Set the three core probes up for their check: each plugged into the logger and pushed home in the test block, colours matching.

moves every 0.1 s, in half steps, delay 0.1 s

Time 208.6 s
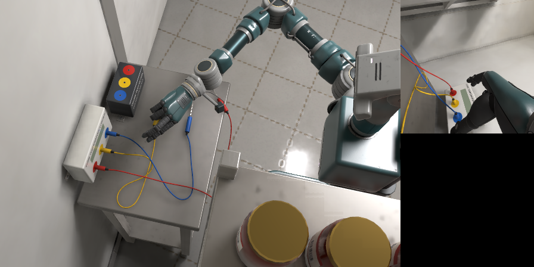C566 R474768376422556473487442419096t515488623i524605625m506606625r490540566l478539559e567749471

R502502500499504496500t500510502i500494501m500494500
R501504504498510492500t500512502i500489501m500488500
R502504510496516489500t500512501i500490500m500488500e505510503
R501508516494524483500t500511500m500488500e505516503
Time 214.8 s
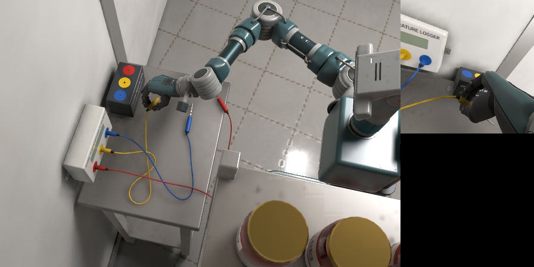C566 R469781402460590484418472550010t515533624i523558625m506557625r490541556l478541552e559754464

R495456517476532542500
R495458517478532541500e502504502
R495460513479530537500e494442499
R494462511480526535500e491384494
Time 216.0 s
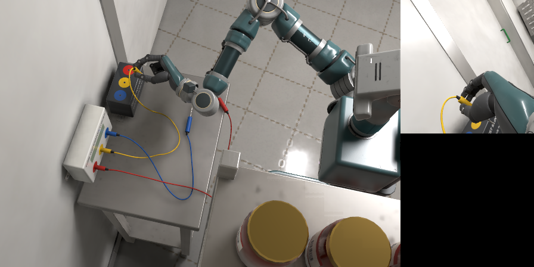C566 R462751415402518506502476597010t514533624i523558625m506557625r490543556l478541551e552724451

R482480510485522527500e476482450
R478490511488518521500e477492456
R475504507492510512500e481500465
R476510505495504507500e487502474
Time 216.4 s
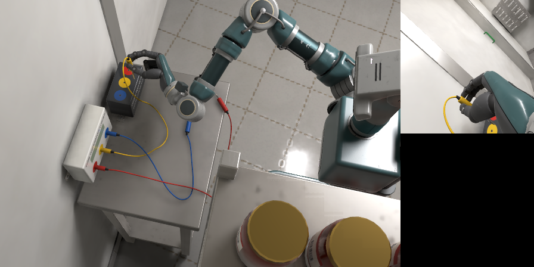C566 R457747418402501520520488597010t514533624i523558625m506557625r490543556l478541551e547720441

R482512504498502502500e488508482
R488508500e492508491
R494506499
hold
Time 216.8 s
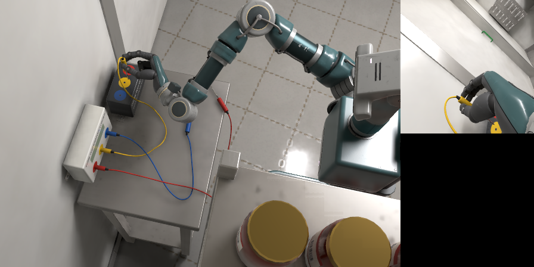C566 R453750419402499522521490597010t514533624i523558625m506557625r490543556l478541551e544720437

hold
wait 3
R502496498
hold
hold
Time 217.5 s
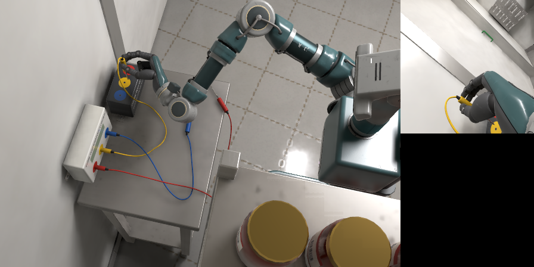C566 R453750419402499521521490597010t514533624i523558625m506557625r490543556l478541551e544720437

hold
R500504498498500502500
R498510498
R494518501498500502500
R493520504497500505500
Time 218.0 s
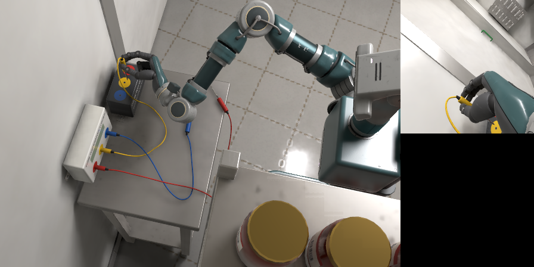C566 R452751419402499521521491597010t514533624i523558625m506557625r490543556l478541551e544721436

R493518504
R493512504
R495510503
R495510503
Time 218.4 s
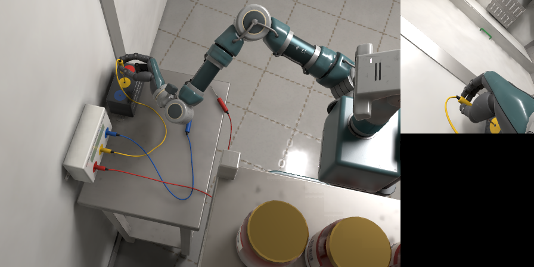C566 R450755421402497521522492597010t514533624i523558625m506557625r490543556l478541551e543724436

R498510500
R502508498
R505506497
hold
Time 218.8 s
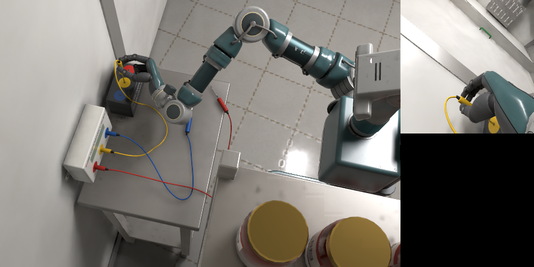C566 R449757421402497521521493597010t515533624i523558625m506557625r490543556l478541551e542726436

R504500497
hold
Ri499490496m500491496
hold
R502500498t502525490i498488495m499489495
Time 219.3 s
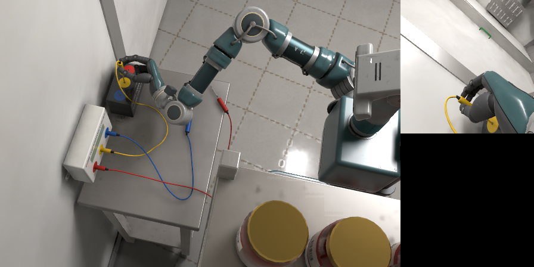C566 R450758421402497521521493597010t515533624i523558625m506557625r490543556l478541551e542726436

R502504498t504537482i497482492m498483491
R502508498t505538480i497481491m498482490
R502512498t505540480i496480491m498481490
R502514500t503540479i493482491m495482490
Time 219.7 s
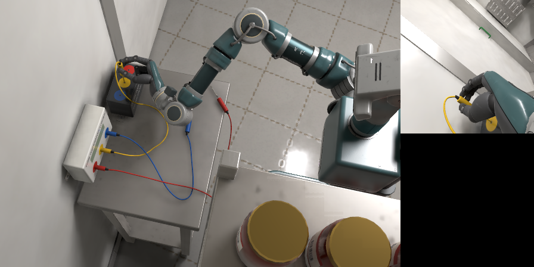C566 R450759421402497521521493597008t517533624i528556625m510555625r490543556l478541551e542727436

R502516500t503542478i491484492m496483491
R502516500
R501516496i500482492
R501518496
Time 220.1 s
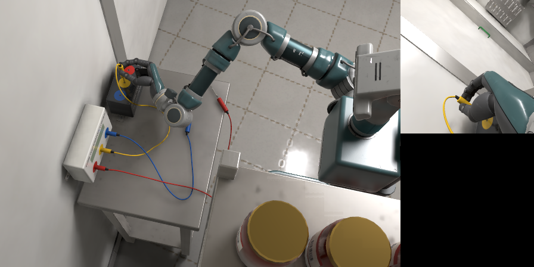C566 R450762421402497521522493597008t517533624i522556624m509555625r490543556l478541551e541729435

R502522498
R502518500t501541478i492485493
R502512498
hold
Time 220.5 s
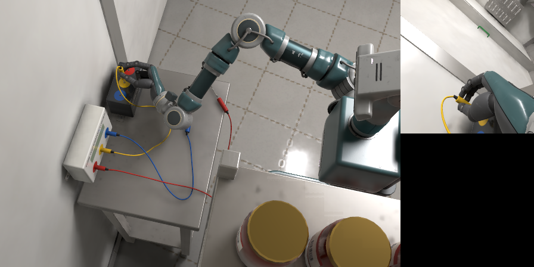C566 R450765421402496521522493597008t519533624i526556624m510555625r490543556l478541551e540731435

R502508498
hold
Rt501545474i496479490m495479487
Rt503549467i495476488m495476484
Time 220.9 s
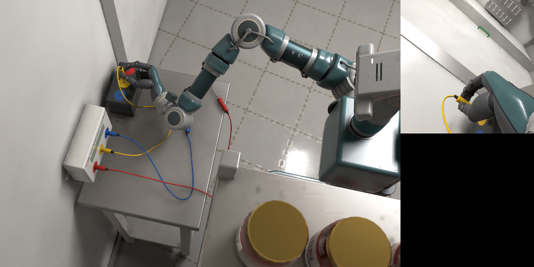C566 R450766421402496521522492597007t519534624i523556625m509555625r490543556l478541551e540732435

R502508498t504550466i496476487
Rt504550466i496475487m497475483
R502514498
R502518498
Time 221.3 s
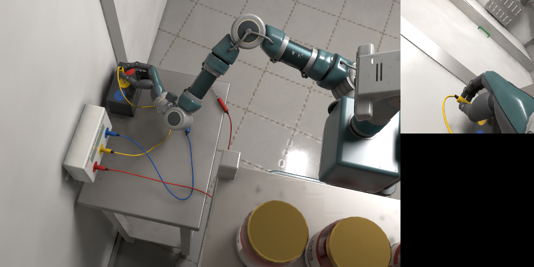C566 R450766421402496521521492597007t518535624i523556625m506556626r490543556l478541551e540732435

R500522498
R502522500
R502522500
R502522500
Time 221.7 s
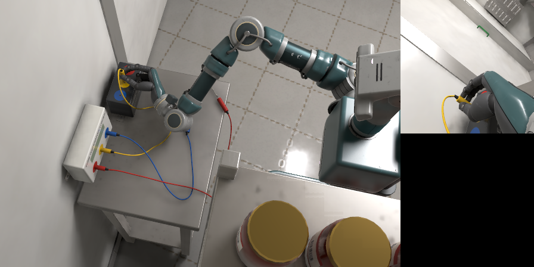C566 R450769421402496521521493597007t518535624i524556625m507556626r490543556l478541551e540734434

R502522500
R502522500
R502522498t503549467i495476487
R502520500
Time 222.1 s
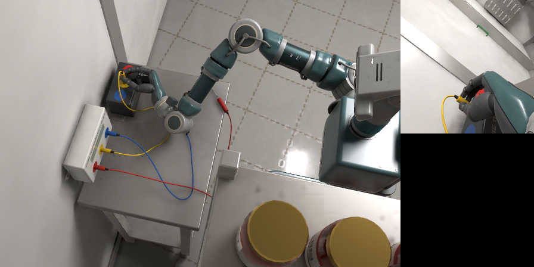C566 R450772421402496521521493597007t518535624i524556625m507556626r490543556l478541551e539736434

hold
Rt506549466i495474486
hold
R500518500
R500510500
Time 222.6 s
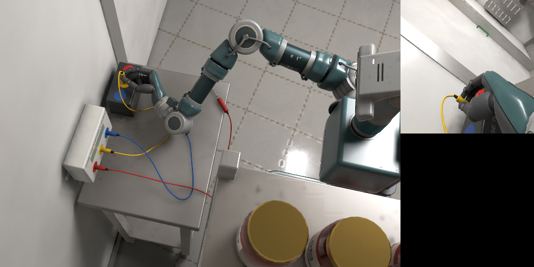C566 R450772421402495521522492597006t519535623i524556625m507556625r490543556l478541551e539736434

R498502500t504545470i495477488
R494492501
R494488499
R494486499t503542469i495478487
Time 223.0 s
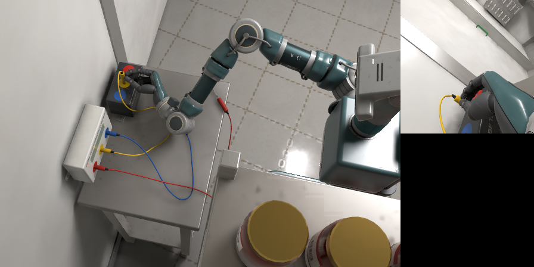C566 R451773420402498521521493597000t520541622i523554624m506555625r490543556l478541551e539736434

R494484499
Rt504540472i496479488
Rt505528481i494478489m499487493
Rt505523485i495480491m500495499
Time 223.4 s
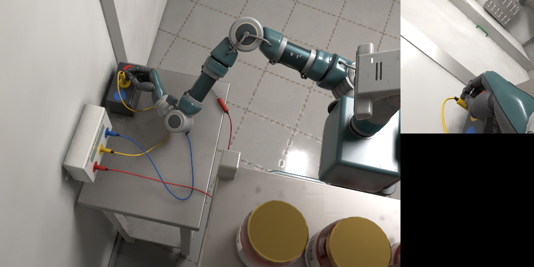C566 R450771421402497522522493597000t516554616i523553623m505539615r490543556l478541551e539735434

Rt499488508i500505502m501511510r500497510l501498509
Rt500490506i499501500m501512508
Rt500492504i499499500m501510507r500498507l501499506
Rt500494503i499494499m501508505r500500501
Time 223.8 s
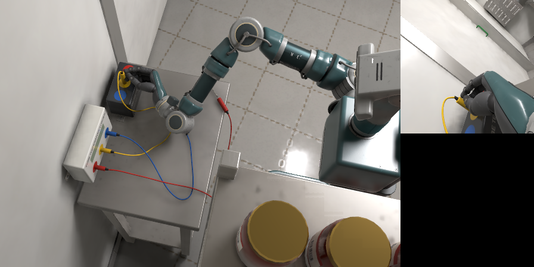C566 R451771420402497521522493597000t516553619i524558625m505541619r490540565l479539559e539735434

R500500498i499493498m501507504r500501498l500500498
Ri499494498m501507505
Rt499494503
Rt499495502
Rt499496502i498494498m501505504
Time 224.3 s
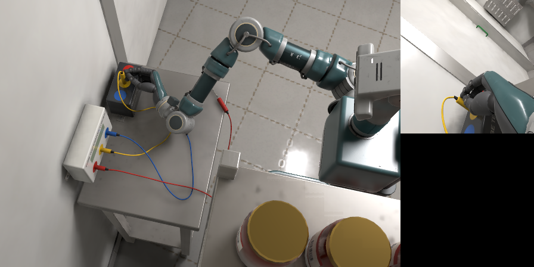C566 R451771420402497521522493597000t517553620i524557626m505542620r490541563l479539557e539735434

R502498498t499498501i498493497l500500499
Ri498492497m500504503r500500499
Rt499500500
Rt500501499i498491497m500503502
Rt500502499
R502498498t500503499i498491497m500502502
Rt499499501i498493498m501504503
Rt499494502i499496499m501506504
hold
Rt498493502i499497499m500507504r500500501
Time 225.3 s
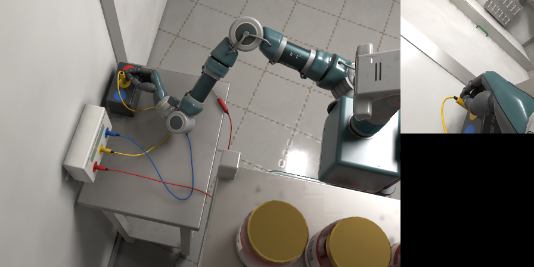C566 R452771420402497521521493597000t517552620i525556626m505542620r490541562l478539556e540734435

Rt497486503i500502500m500514505r500500502l501500501
Rt497477504i500510501m500522506l500500502
Rt497473504i501513500m500522505r500500502
Rt497473504i499510500m500525505r500500502l500500502
Rt499486501m500511500
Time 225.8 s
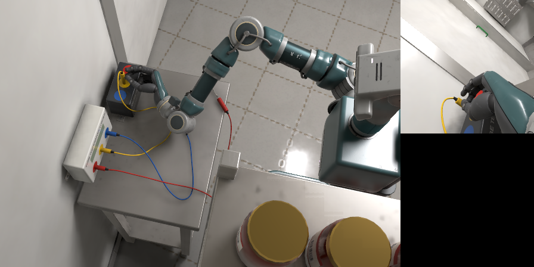C566 R452771421402497521521493597012t515535623i525565627m505559625r490541564l478539558e540734435

Rt500496500m501504500
Rt500501500
Ri500500499
Rt501502501
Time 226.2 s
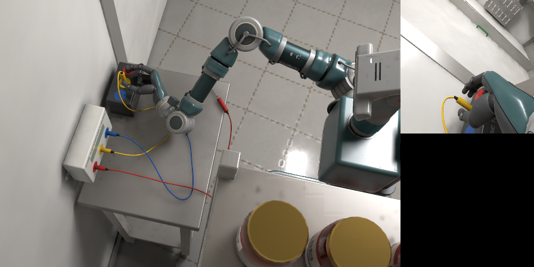C566 R451771420402497521521493597032t514523624i524569626m506569625r490541566l479539559e540734435

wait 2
R504498497
R507498496
R513496495
R525492491
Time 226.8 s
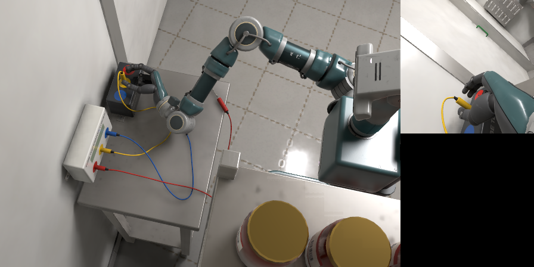C566 R452771420402497521521493597030t515524625i524569625m506569625r490541566l479539559e540734435

R536490489502498498500e507472503
R544492487506492491500e511458504
R548496486511488485500e517456513
R547502489514482479500
